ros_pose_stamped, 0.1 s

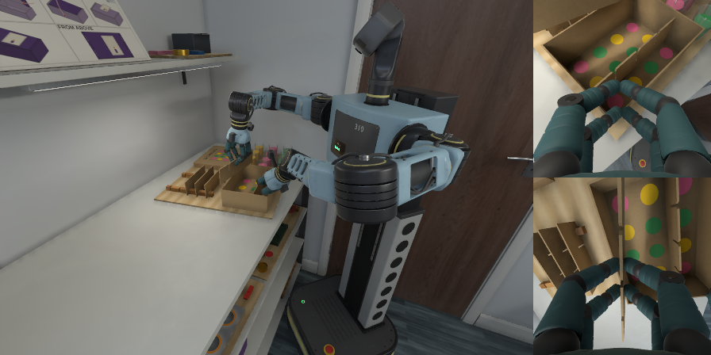R 403 -282 155, 8 -8 -99, -65 75 -12, 0, tips 19 -7 130, 19 7 130, -19 7 130, -19 -7 130. L 337 -130 105, 13 -70 -71, -98 -18 0, 0, tips 19 4 130, 19 -9 131, -19 -7 130, -19 6 130. Base. Camera 597 577 555, -30 -82 -48, -94 34 1
right_pose: {position: {x: 0.4029, y: -0.2822, z: 0.1545}, orientation: {x: -0.350, y: 0.935, z: -0.054, w: 0.023}}
right_gripper: {position: 0.0000}
right_thumb: {thumb_x: 0.0186, thumb_y: -0.0070, thumb_z: 0.1303}
right_index: {index_x: 0.0186, index_y: 0.0070, index_z: 0.1304}
right_middle: {middle_x: -0.0186, middle_y: 0.0073, middle_z: 0.1304}
right_ring: {ring_x: -0.0186, ring_y: -0.0067, ring_z: 0.1302}
left_pose: {position: {x: 0.3369, y: -0.1304, z: 0.1054}, orientation: {x: 0.711, y: -0.589, z: 0.294, w: 0.246}}
left_gripper: {position: 0.0000}
left_thumb: {thumb_x: 0.0186, thumb_y: 0.0042, thumb_z: 0.1301}
left_index: {index_x: 0.0186, index_y: -0.0089, index_z: 0.1306}
left_middle: {middle_x: -0.0186, middle_y: -0.0066, middle_z: 0.1303}
left_ring: {ring_x: -0.0186, ring_y: 0.0065, ring_z: 0.1304}
base: {forward: 0.0000, left: 0.0000, turn_left: 0.000}

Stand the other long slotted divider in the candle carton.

right_pose: {position: {x: 0.3767, y: -0.2641, z: 0.1528}, orientation: {x: -0.339, y: 0.939, z: -0.047, w: 0.017}}
right_gripper: {position: 0.0004}
right_thumb: {thumb_x: 0.0186, thumb_y: 0.0016, thumb_z: 0.1264}
right_index: {index_x: 0.0186, index_y: -0.0074, index_z: 0.1234}
right_middle: {middle_x: -0.0186, middle_y: -0.0067, middle_z: 0.1234}
right_ring: {ring_x: -0.0186, ring_y: 0.0066, ring_z: 0.1231}
left_pose: {position: {x: 0.3372, y: -0.1308, z: 0.1043}, orientation: {x: 0.712, y: -0.589, z: 0.294, w: 0.247}}
left_thumb: {thumb_x: 0.0186, thumb_y: 0.0022, thumb_z: 0.1294}
left_index: {index_x: 0.0186, index_y: -0.0050, index_z: 0.1292}
left_middle: {middle_x: -0.0186, middle_y: -0.0030, middle_z: 0.1287}
left_ring: {ring_x: -0.0186, ring_y: 0.0028, ring_z: 0.1287}
